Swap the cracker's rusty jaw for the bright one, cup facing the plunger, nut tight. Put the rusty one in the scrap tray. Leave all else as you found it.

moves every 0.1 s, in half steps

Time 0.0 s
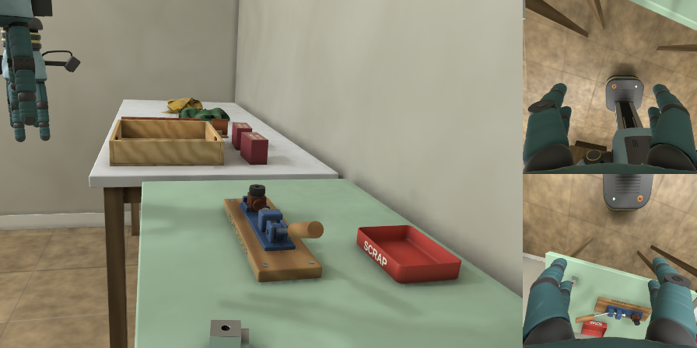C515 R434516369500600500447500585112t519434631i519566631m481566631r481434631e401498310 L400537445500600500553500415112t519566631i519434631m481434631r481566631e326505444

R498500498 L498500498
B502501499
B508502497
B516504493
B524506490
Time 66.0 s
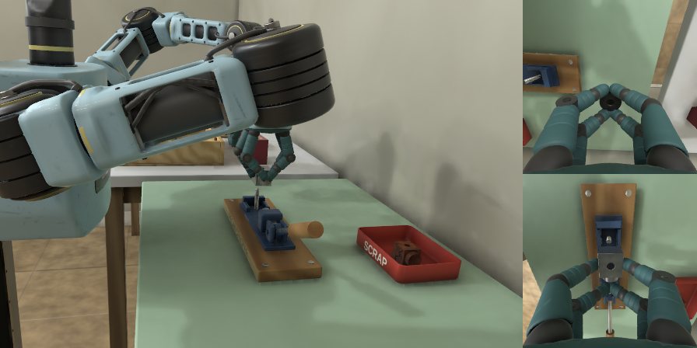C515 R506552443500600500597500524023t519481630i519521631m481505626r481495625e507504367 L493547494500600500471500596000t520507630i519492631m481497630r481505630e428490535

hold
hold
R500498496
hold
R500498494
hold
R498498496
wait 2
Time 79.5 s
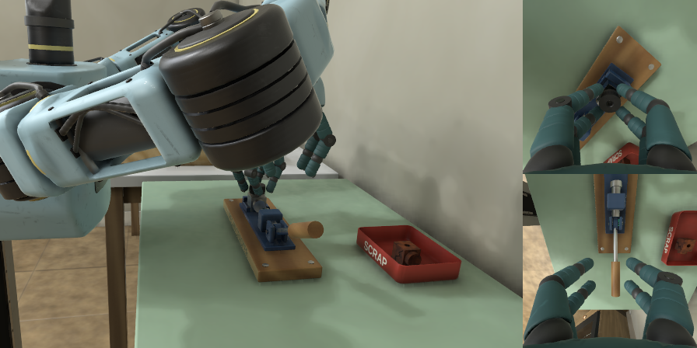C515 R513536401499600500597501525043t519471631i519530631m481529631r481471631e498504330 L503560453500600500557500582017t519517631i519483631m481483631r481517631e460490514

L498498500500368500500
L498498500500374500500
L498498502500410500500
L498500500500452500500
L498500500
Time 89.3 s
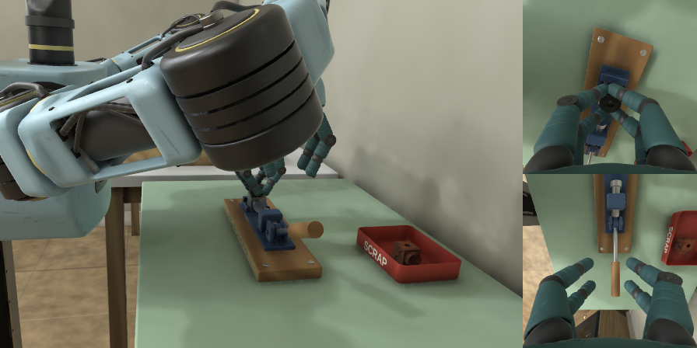C515 R513536401499600500597500525043t519471631i519530631m481529631r481471631e498504330 L503561453500600500592500540000t520504629i519493631m481492630r481508631e462494516

L496498500500640500500e507524509
L498498500500640500500
L498498500500640500500
L498498500500638500500
L496498500498638500500
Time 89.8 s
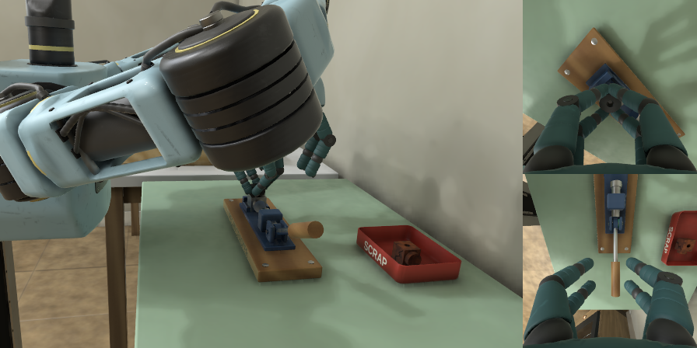C515 R513536401499600500597500525043t519471631i519530631m481529631r481471631e498505330 L503561453500600501581501442000t520504630i519493631m481492630r481508631e463500518

L496498500498638500500e505520508
L496498500500638500500
L496498500500638498500
L496498500500640498500
L496498500500640500500
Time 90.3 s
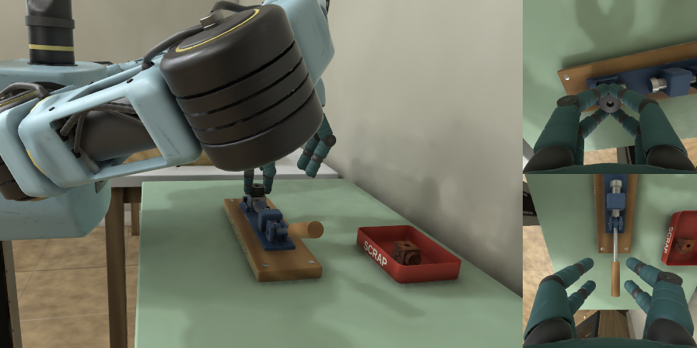C515 R513536401499600500597501525043t519471631i519530631m481529631r481471631e498504330 L504561453500600500493500400000t520504630i519493631m481492630r481508631e465504519

L496498500500640500500e506518501
L496498500500638500500
L496498500500638500500
L496498500500638500500
L496498500500640500500
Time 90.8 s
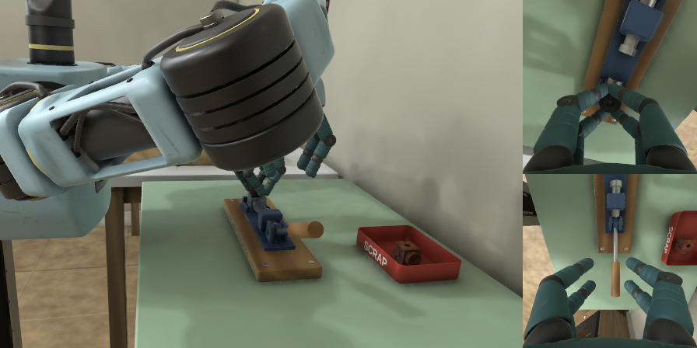C515 R513536401499600500597501525043t519471631i519530631m481529631r481471631e498504330 L504561453500600500411500454000t520504630i519493631m481492630r481508631e466509520

L496498500500640500500e504514500
L496498500500638500500
L496498500500638500500
L496498502500638500500
L496498502500632500500
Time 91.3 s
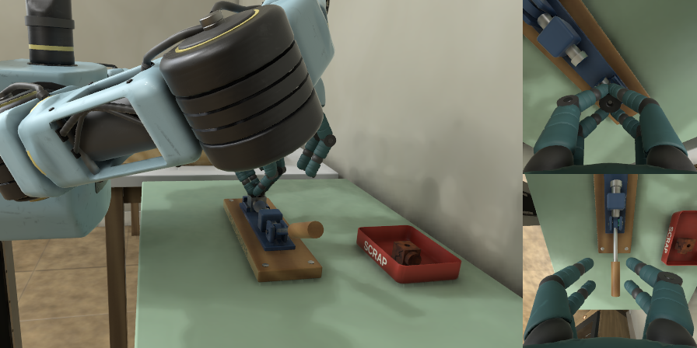C515 R513536401499600500597501525043t519471631i519530631m481529631r481471631e498504330 L504561453500600500414500551000t520504630i519493631m481492630r481508631e466512520

L496498502502594500500
L496498500502550500500
hold
hold
hold
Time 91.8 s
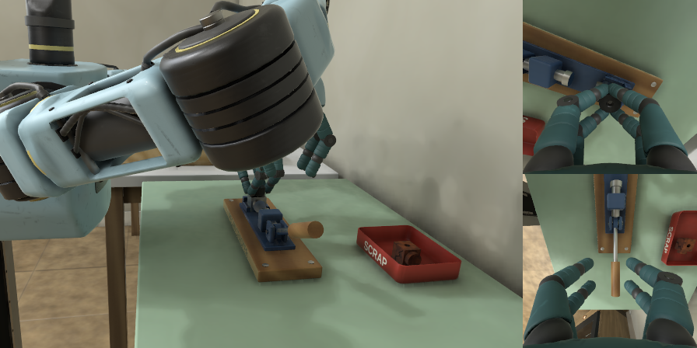C515 R513536401499600500597501525043t519471631i519530631m481529631r481471631e498504330 L503561453500600500443500582000t520504630i519493631m481492630r481508631e467514520

L496498502500498500500
L496498502500494500500t499495497i500512494m500512494r500488494
L496498502500484500500t499505500i500500498m500500498r500499498e498492500
L496498502500468500500t499512501i500492500m500493500r500508500
L496498502500432500500t499512502i500490501m500492501r500509501
L496496502500398500500t499511502i500490501m500493501r500509501
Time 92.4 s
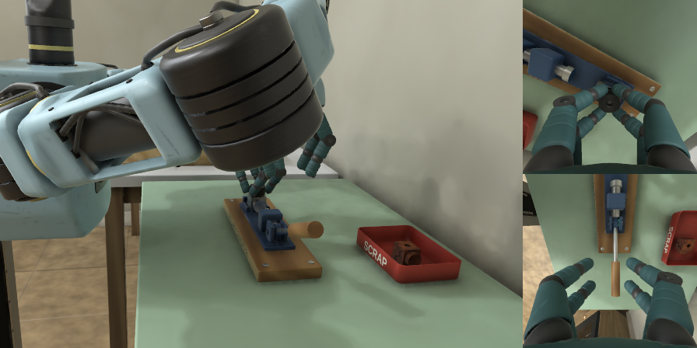C515 R513536401499600500597500525043t519471631i519530631m481529631r481471631e498504330 L503561453500600500430500571009t519513630i519488630m481486631r481513631e467513520

L498498500500372500500m500495501
L498498500500364500500t500501500i500498500m500498500r500502500e496482498
L498500500500362500500m500501500
L498500500500362498500i500501500m500501500r500499500
L498498500500362498500
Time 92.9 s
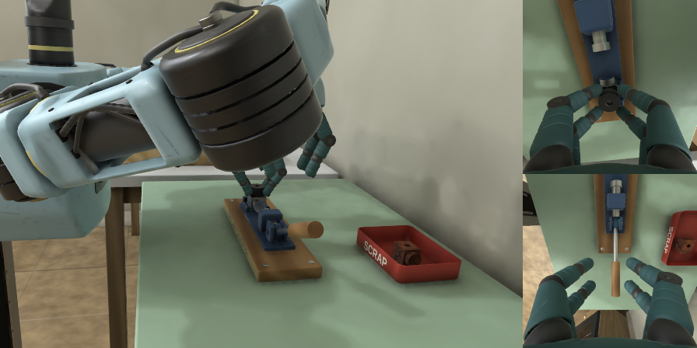C515 R513536401499600500597501525043t519471631i519530631m481529631r481471631e498505330 L503561453500600500402500482019t519517631i519482631m481483631r481518631e466509520

L498498500500362500500i500501500e496480498
L498498500500362500500
L498500500500362500500
L498500500500362500500
L498500500500362498500
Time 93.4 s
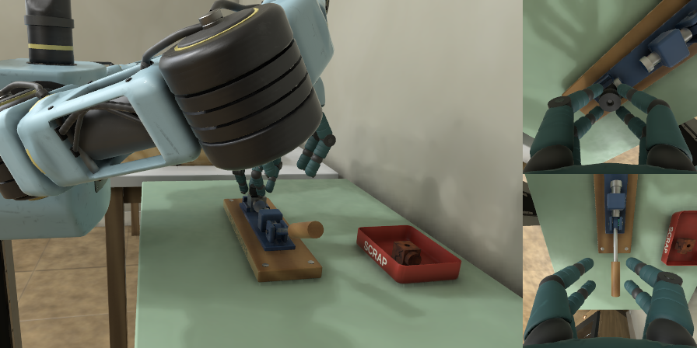C515 R513536401499600500597500525043t519471631i519530631m481529631r481471631e498504330 L503561453500600500464500407018t519517631i519483631m481483631r481517631e465506519

L498498500500362498500e494478497
L496498500500362500500
L496498500500360500500
L496500500500360500500
L498500500500362500500e493476493
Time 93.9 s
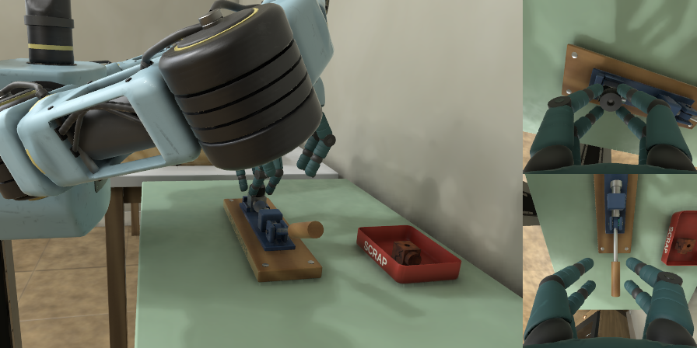C515 R513536401499600500597500525043t519471631i519530631m481529631r481471631e498504330 L503561453500600500553500415018t519517631i519483631m481483631r481517631e464501518

L498498500500362500500
L498498500500362500500
L498498500500362500500
L498500500500362500500e491474491
L498500500500362500500
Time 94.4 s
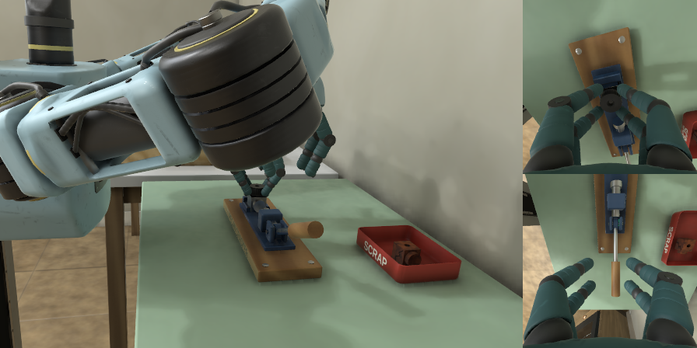C515 R513536401499600500597501525043t519471631i519530631m481529631r481471631e498505330 L503561453500600500599500510018t519517631i519483631m481483631r481517631e462496517

L498498500500362500500
L498498500500362500500
L498498500500362500500
L498500500500362500500e491468483
L498498500500362500500
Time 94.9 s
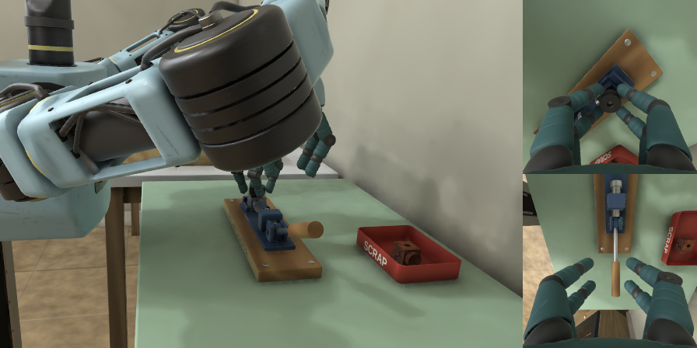C515 R513536401499600500597501525043t519471631i519530631m481529631r481471631e498505330 L503561453500600500543500590018t519517631i519483631m481483631r481517631e460490514

L498498500500368500500
L498498500500406500500
L498500502500450500500
hold
hold
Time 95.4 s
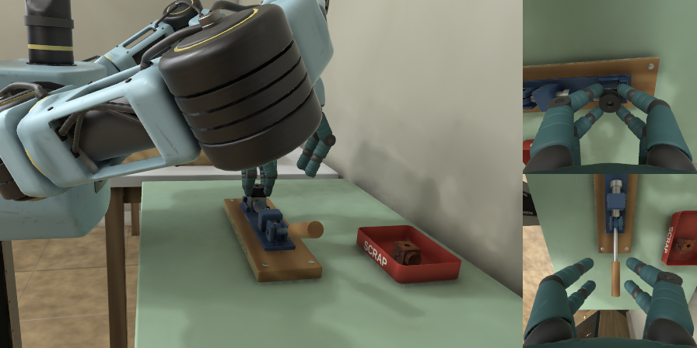C515 R513536401499600500597500525043t519471631i519530631m481529631r481471631e498504330 L503561453500600500483500599018t519517631i519483631m481483631r481517631e458486512

hold
L498498500500502498500t500495500i500505500m500506500r500495500
L498498500500504498500
L498498500500508500500t500495500i500505500r500495500
L498500500500510500500t500495500i500505500r500495500
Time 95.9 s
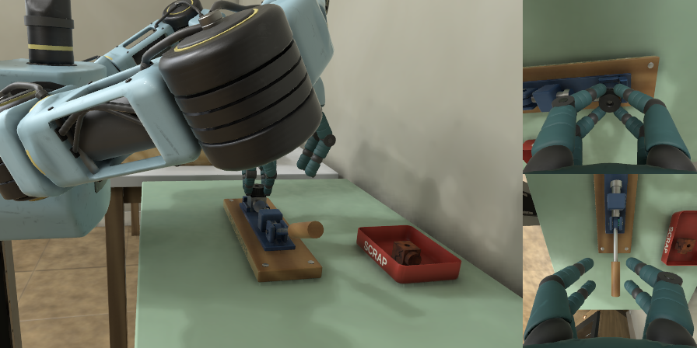C515 R513536401499600500597500525043t519471631i519530631m481529631r481471631e498504330 L503561453500600500486500599008t519512631i519488631m481487632r481513631e458486512

L498500500500516500500t500495500i500505500m500500499r500494500
L498500500500526500500t500495500i500505500r500494500
L496500500500560500500t500501500i500505500r500494500
L498500500500596500500t500498499i500502499m500502499r500497498
L498500500500624500500t500494497i500508496m500509497r500490495
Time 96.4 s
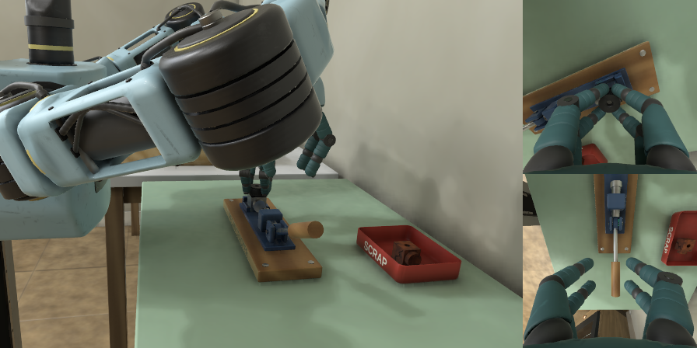C515 R513536401499600500597500525043t519471631i519530631m481529631r481471631e498504330 L503561453500600500525500597002t519509631i519491632m481487631r481510632e459488513

L498500500500636500500t500489495i500515492m500516493r500483491
L498500498500638500500t500487494i500519489m500520491r500478488e511528511
L496498498500638500500i500518490r500479489
L496498500500638500500m500517492
L498498500500640500500r500480490
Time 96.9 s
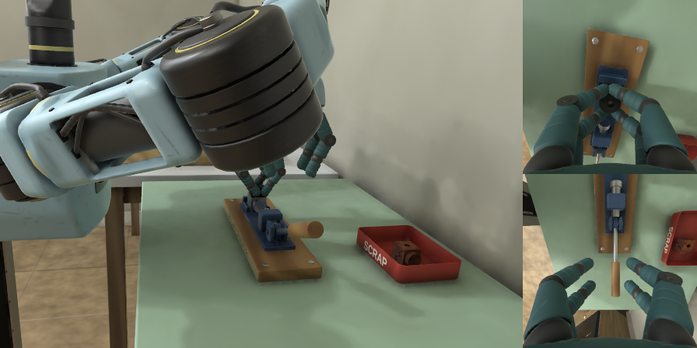C515 R513536401499600500597501525043t519471631i519530631m481529631r481471631e498505330 L503561453500600500596500530000t519505629i519493630m481491630r481509631e462495516

L496498500500640500500
L496498500500638498500e509524507
L496498500500638498500
L496498500500638500500
L496498500500640500500
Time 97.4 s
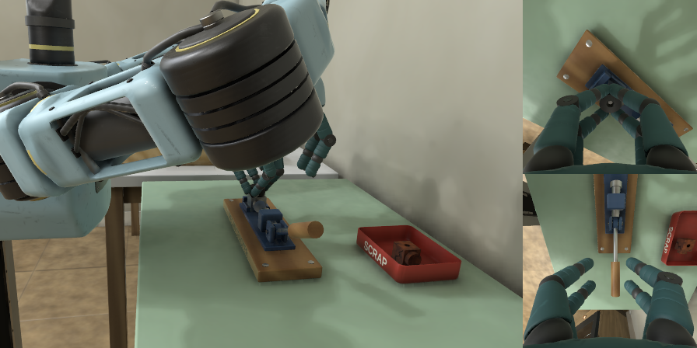C515 R513536401499600500597500525043t519471631i519530631m481529631r481471631e498504330 L503561453500600500575500434000t519505629i519493630m481492630r481508631e463500518

L496498498500640500500e506520503
L496498498500638500500
L496498498500638500500
L496498500500638500500
L496498500500640500500e504516504
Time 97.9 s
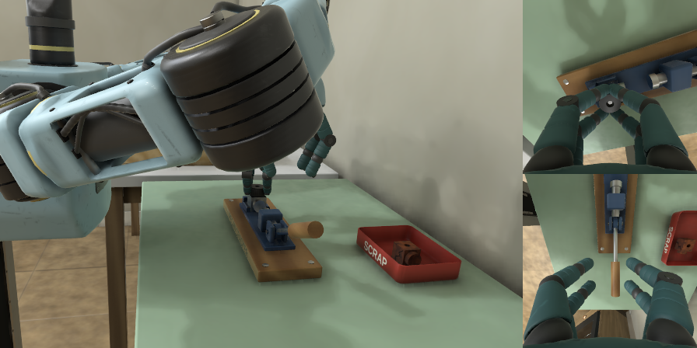C515 R513536401499600500597501525043t519471631i519530631m481529631r481471631e498505330 L504561453500600500483500402000t519505629i519493630m481492630r481508631e465505519

L496498500500640498500
L496498500500640498500
L496498500500638500500
L496498500500638500500
L496498500500638500500
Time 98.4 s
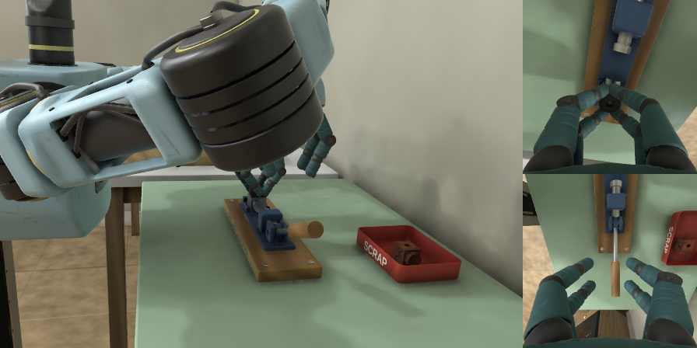C515 R513536401499600500597501525043t519471631i519530631m481529631r481471631e498504330 L504561453500600500407500464000t519505629i519493630m481491630r481508631e466509519

L496498500500638500500e504512500
L496498500500638500500
L496498500500640500500
L496498500500640500500
L496498500500632500500
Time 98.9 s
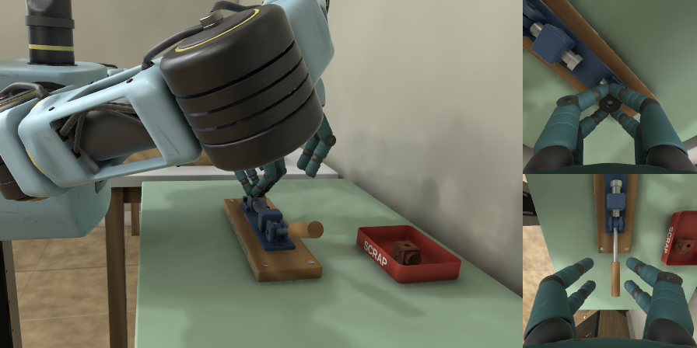C515 R513536401499600500597501525043t519471631i519530631m481529631r481471631e498504330 L503561453500600500420500561000t519505629i519493630m481491630r481507631e467512520

L496498500500594500500
hold
hold
hold
hold
L496496500500498500500i500517491r500482490
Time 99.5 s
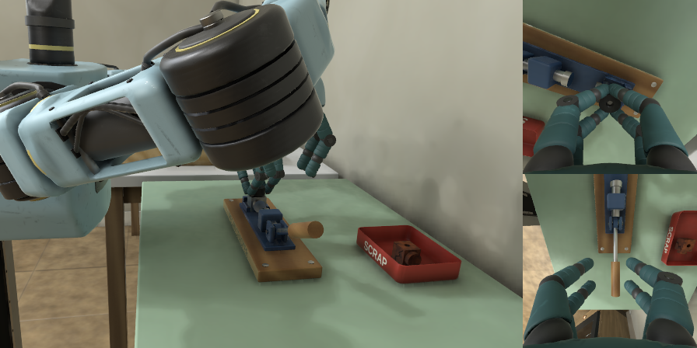C515 R513536401499600500597501525043t519471631i519530631m481529631r481471631e498504330 L503561453500600500443500582000t519505629i519493630m481491630r481507631e467514520

L496496500500494500500t499496497i500511494m500510495r500488493
L496498500500484500500t499505500i500499499m500500499r500500498
L496498500500470500500t499511502i500491501m500493501r500508500e498490500
L496496502500436500500t499511502i500490501m500493501r500509500
L496496502500402500500t499511502i500489501m500493501r500509501
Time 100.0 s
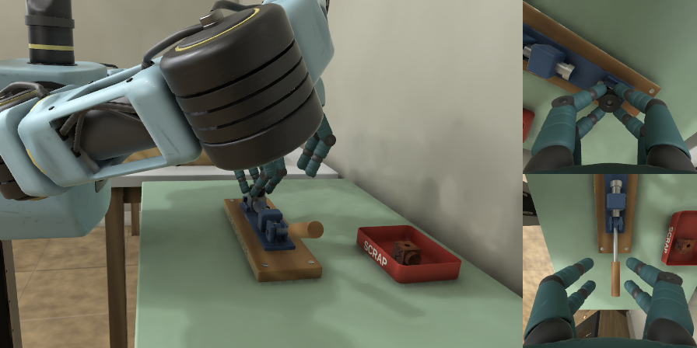C515 R513536401499600500597500525043t519471631i519530631m481529631r481471631e498504330 L503561453500600500425500566013t519515631i519486631m481485631r481514631e467513520

L498498500500378500500i500494501m500495501r500507501
L498500500500368500500t500501500i500498500m500498500r500502500
L498500500500366500500i500501500m500501500e496484498
L498500500500366498500m500501500r500499500
L498498500500368498500r500499500
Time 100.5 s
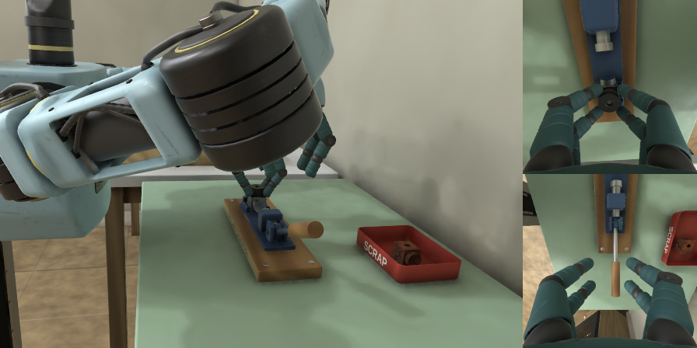C515 R513536401499600500597501525043t519471631i519530631m481529631r481471631e498505330 L503561453500600500403500476018t518517631i519483631m481483631r481517631e466510520

L498498500500368500500
L498498500498366500500e496482498
L498500500500366500500
L498498500500366500500
L498498500500368500500
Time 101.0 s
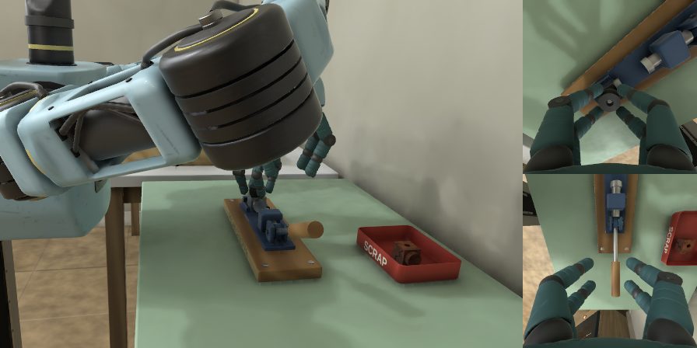C515 R513536401499600500597500525043t519471631i519530631m481529631r481471631e498504330 L503561453500600500466500406018t518517631i519483631m481483631r481517631e465506519

L498498500500368500500e494478497
L498500502500366500500
L498500500500366500500
L496498500500366500500
L498498500500368500500
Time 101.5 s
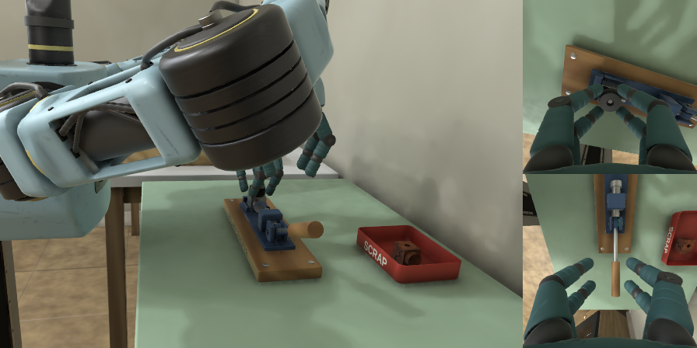C515 R513536401499600500597501525043t519471631i519530631m481529631r481471631e498505330 L503561453500600500559500420018t518517631i519483631m481483631r481517631e464502519

L498498500500368500500
L498500500500366500500e493476493
L498500500500366500500
L498498500500366500500
L498498500500368500500
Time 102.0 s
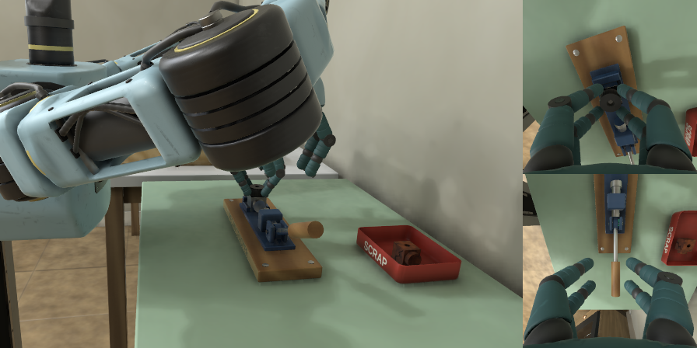C515 R513536401499600500597501525043t519471631i519530631m481529631r481471631e498505330 L503561453500600500600500505018t518517631i519483631m481483631r481517631e462497517

L498498500500368500500
L498500500500366500500e491472489
L498500500500366500500
L496498500500374500500
L498498500500410500500
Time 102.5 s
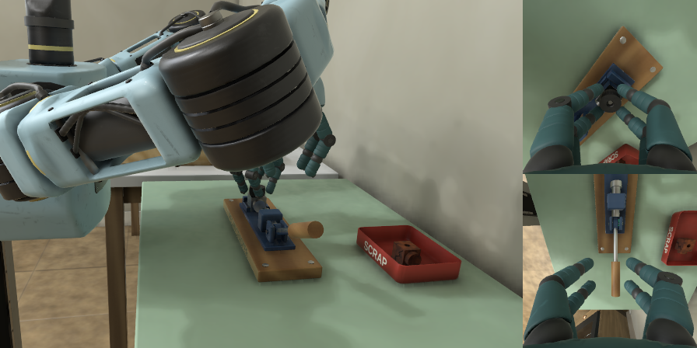C515 R513536401499600500597501525043t519471631i519530631m481529631r481471631e498505330 L503561453500600500553500585018t518517631i519483631m481483631r481517631e461492515

hold
hold
hold
hold
L496498500500502500500t500495500i500505500m500505500r500495500
L496498500500504500500
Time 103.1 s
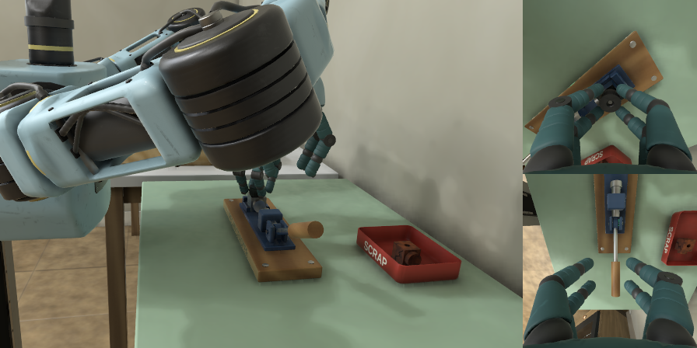C515 R513536401499600500597500525043t519471631i519530631m481529631r481471631e498505330 L503561453500600500543500590014t518515631i519485631m481485631r481515631e460491514

L498500502500508500500t500495500m500505500
L498500502500510500500t500495500i500505500m500505500r500499500
L498500500500516500500t500495500i500505500m500501500
L498500500500524500500t500495500i500505500r500501500
L498500500500558500500t500494500i500505500
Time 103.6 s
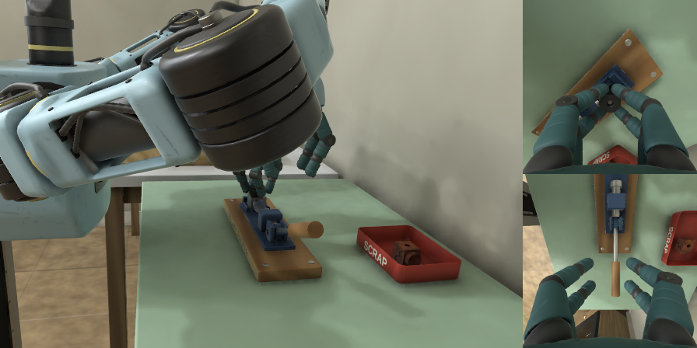C515 R513536401499600500597500525043t519471631i519530631m481529631r481471631e498505330 L503561453500600500553500585002t518509632i519491631m481488631r481514631e460491515

L498500500500592500500t500498499i500501499m500502499r500498499
L498500500500618500500t500488494i500517491m500519491r500481492e507522511
L498500500500628500500t500479486i500532477m500534478r500466479
L498498500500632498500t500473480i500540466m500542467r500458468
L498498500500632500500m500539468
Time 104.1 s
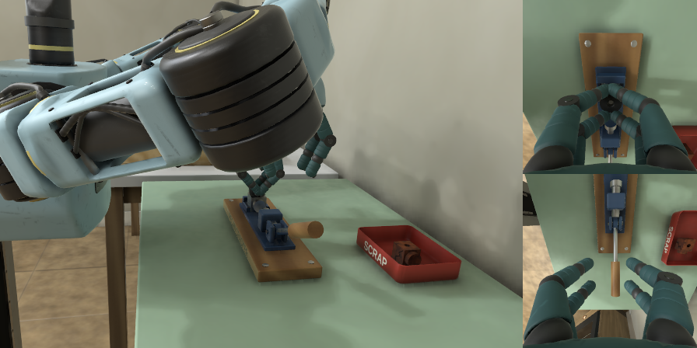C515 R513536401499600500597501525043t519471631i519530631m481529631r481471631e498505330 L503562453500600500599500514000t521502628i519495629m481499627r481504627e462496517

L498496502500632498500m500532472r500468473
L498496502500632500500t497477484e506520505
L498496502500632498500
L500496500500632500500r500467473
L500496500500632500500
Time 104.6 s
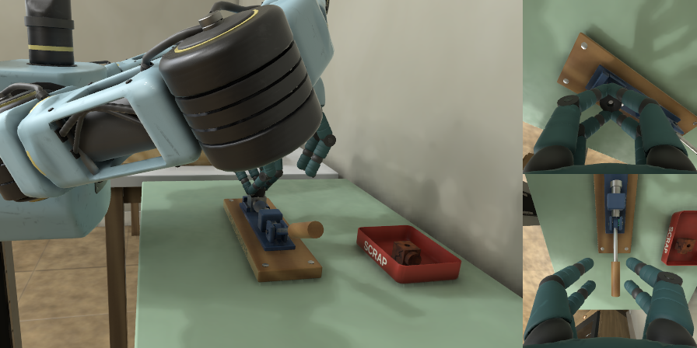C515 R513536401499600500597500525043t519471631i519530631m481529631r481471631e498505330 L503562453500600500567500426000t521502628i519494630m481499627r481504628e464501518

L498496500500632500500
L498496500500632498500i500539467e504516504
L498496500500632498500r500466472
L498496498500632500500
L498496498500632500500i500540466r500466471
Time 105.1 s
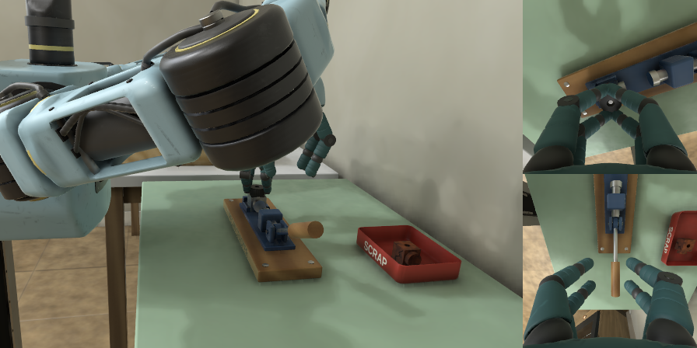C515 R513536401499600500597500525043t519471631i519530631m481529631r481471631e498505330 L503562453501600500486500401000t521501628i519493631m481499627r481505628e465505519

L498496498500632500500i500540465
L498496498500632500500i500541465e504514502
L496496498500632500500
L496496498500626500500
L496496498500590500500t498482488i500538470m500528478r500467475
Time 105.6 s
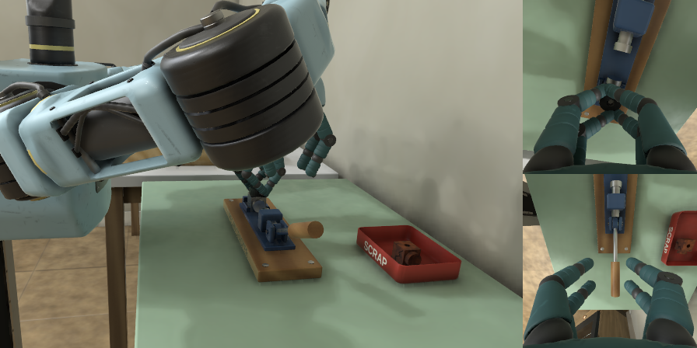C515 R513536401499600500597501525043t519471631i519530631m481529631r481471631e498504330 L504561453501600500408500462000t521499627i519493631m481502625r481507629e466509520

L496498498500548500500t498480485i500541464m500529476r500463469
hold
Li500542463
Lt497480486
Lr500461467
L494498499500524500500
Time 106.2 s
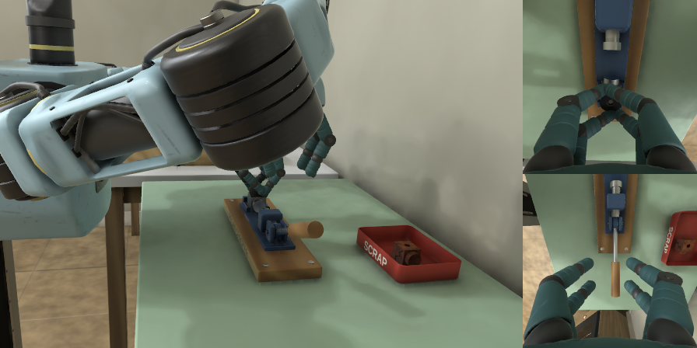C515 R513536401499600500597501525043t519471631i519530631m481529631r481471631e498504330 L504561453501600500403501474000t521499626i519492632m481502625r481509631e466510520

L494498499500564500500
L494498499500602500500
L494498499500624502500i500543463e504508498
L494498499500608502500
L494500499500568502500r500458466
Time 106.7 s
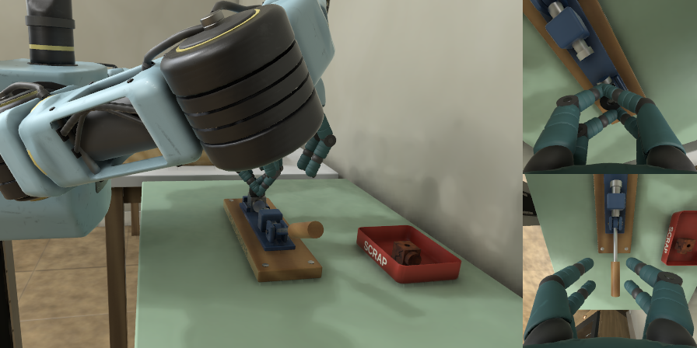C515 R513536401499600500597501525043t519471631i519530631m481529631r481471631e498504330 L504561453501600500404501529000t520496625i519491632m481505624r481511631e466511520

L494502501500530500500r500457465
Li500545462
Lt498484488
hold
Lt498485489i500546462m500524478r500457466
Lt498495495i500535476m500513489r500468478
L494502499502498500500t498517504i500507494m500487503r500494495
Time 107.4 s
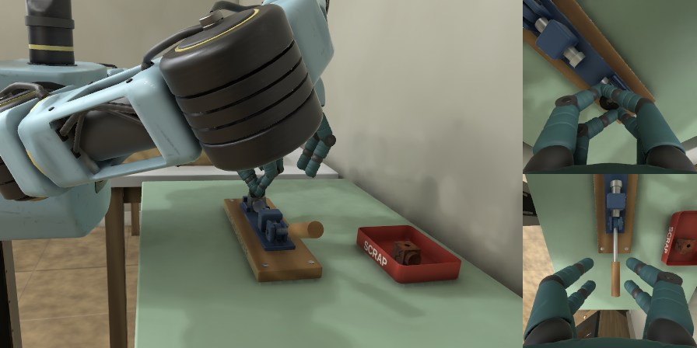C515 R513536401499600500597501525043t519471631i519530631m481529631r481471631e498504330 L504561453500600499412501548000t521495625i519489632m481506624r481512631e466512520

L494500499502496500500t499531507i500484499m500466507r500516500
L494496499t498533507i500481499m500461507r500518500
L496480498t498540509m500455507
L498466498500502500500t498540504m500453505r500509500
L498448504502504500500t499512501m500478501
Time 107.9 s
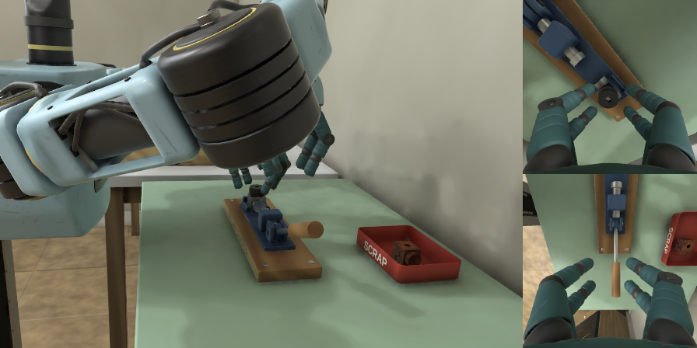C515 R513536401500600500597500525043t519471631i519530631m481529631r481471631e498505330 L503558453500600500411500546047t519534631i519471631m481467631r481529631e466511520

L495434516500504500500t500498500m500499500
L487430541t500491500m500509501
L479436566t500493500m500510501
L475446586500498500500
L472452599m500503500
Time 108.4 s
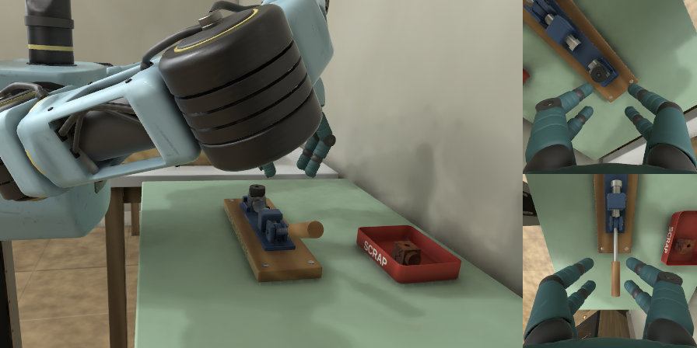C515 R513536401499600500597500525043t519471631i519530631m481529631r481471631e498505330 L501545462501600499412501548045t519531631i519470631m481468631r481530631e460507525

L472458601502496500500
L474462595e438500547
L478470574e451498534
L484478553502498502500
R498500498 L490486529
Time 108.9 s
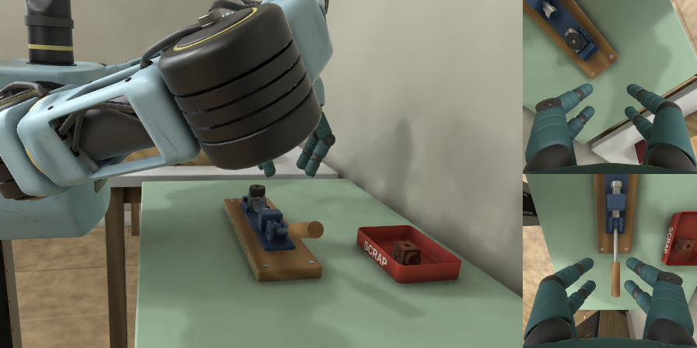C515 R513536401499600500597500525043t519471631i519530631m481529631r481471631e498504330 L496537480501600499411501546045t519530631i519470631m481469631r481530631e448507535

hold
hold
L498500500
hold
hold
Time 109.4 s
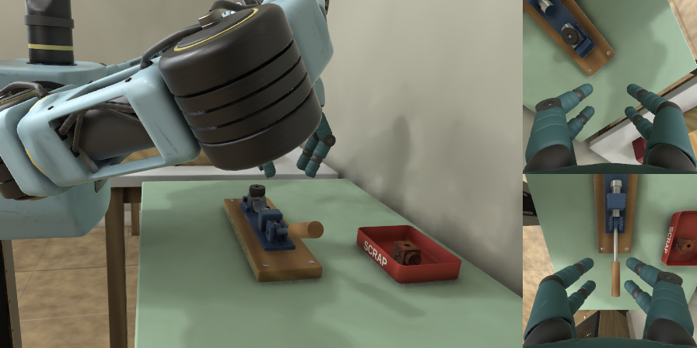C515 R513536401499600500597501525043t519471631i519530631m481529631r481471631e498504330 L496537482500600500411500546045t519530631i519470631m481469631r481530631e447507535

hold
hold
hold
hold
hold
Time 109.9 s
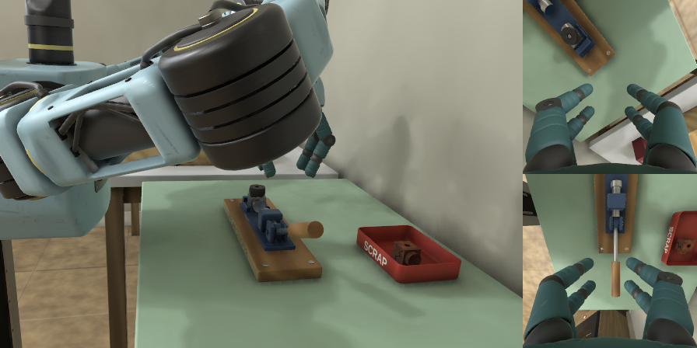C515 R513536401499600500597500525043t519471631i519530631m481529631r481471631e498504330 L496537482500600500411500546045t519530631i519470631m481469631r481530631e447507535

done
